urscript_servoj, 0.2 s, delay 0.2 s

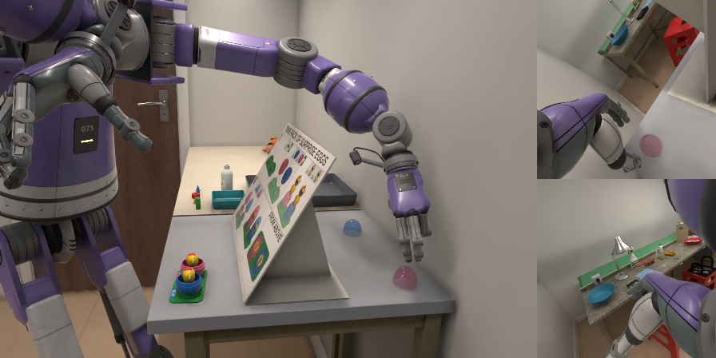R joints 138 43 -121 141 -118 115 26, 427 -242 329, 73 -9 -67, -13 -99 0, 96, tips 15 -12 123, 21 106 124, 4 106 125, -13 107 122. L joints 103 43 -115 61 133 -33 -75, 613 274 86, 20 15 -97, -44 90 5, 60, tips 15 -9 124, 23 -84 125, 6 -84 126, -10 -40 66. Torso joints 484. Base. Camera 779 -461 408, -53 80 -27, 83 55 1
servoj([2.4022, 0.7451, -2.1202, 2.4689, -2.0511, 2.0111, 0.4503]) # right
rq_move(0) # right
set_thumb([0.015, -0.012, 0.123]) # right
set_index([0.021, 0.106, 0.124]) # right
set_middle([0.004, 0.106, 0.125]) # right
set_ring([-0.013, 0.107, 0.122]) # right
servoj([1.7908, 0.7564, -2.0108, 1.0645, 2.3149, -0.5770, -1.3170]) # left
rq_move(96) # left
set_thumb([0.015, -0.009, 0.124]) # left
set_index([0.023, -0.084, 0.125]) # left
set_middle([0.006, -0.084, 0.126]) # left
set_ring([-0.010, -0.040, 0.066]) # left
set_torso([0.484])
set_base([0.000, 0.000, 0.0000])

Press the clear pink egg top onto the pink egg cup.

servoj([2.3970, 0.7434, -2.1243, 2.4671, -2.0550, 2.0088, 0.4524]) # right
servoj([1.7082, 0.7348, -1.9753, 1.0021, 2.3368, -0.5464, -1.3718]) # left
rq_move(95) # left
set_middle([0.006, -0.085, 0.126]) # left
set_torso([0.485])
set_base([0.000, 0.000, 0.0001])
